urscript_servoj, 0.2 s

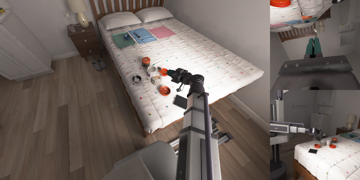R joints -46 69 69 64 -59 104, 390 549 189, -19 91 -38, -98 -21 0, 3. Torso joints 388. Base. Camera -17 234 656, 22 50 -84, 92 -40 0
servoj([-0.7958, 0.069, 0.069, 1.1157, -1.0336, 1.8153])
rq_move(247)
set_torso([0.388])
set_base([0.000, 0.000, 0.0000])

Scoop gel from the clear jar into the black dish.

rq_move(255)
set_base([0.000, 0.000, 0.0001])
